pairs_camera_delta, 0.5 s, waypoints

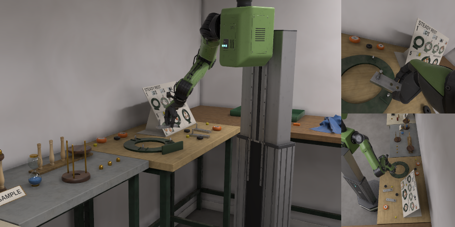R -2 55 2056, -7 99 11, -40 -13 91, 24, tips 15 26 124, 24 65 125, 7 66 125, -10 42 56. Base. Camera 537, 1 -98 -18

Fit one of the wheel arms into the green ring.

position x=+0 y=+46 z=+8 rotation rx=+0.0 ry=+0.0 rz=+0.1 grip=-15 thumb thumb_x=+4 thumb_y=+34 thumb_z=-13 index index_x=-3 index_y=-17 index_z=-6 middle middle_x=-1 middle_y=-14 middle_z=-6 ring ring_x=+0 ring_y=+0 ring_z=+1
